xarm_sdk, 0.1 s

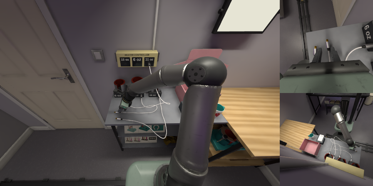R 443 290 914, 4 50 -87, 100 -9 0, 30. Base. Head -1 43. Camera 15 149 1470, 73 -1 -68, -1 -100 0
arm.set_servo_cartesian([442.8, 290.3, 913.8, -179.8, -29.9, 85.0])
arm.set_gripper_position(235)
base.move(0.0, 0.0, 0.0)
head.move(-0.8, 43.0)

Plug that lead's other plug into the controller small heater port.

arm.set_servo_cartesian([446.8, 299.0, 892.3, -180.2, -28.8, 87.4])
head.move(-1.0, 43.0)
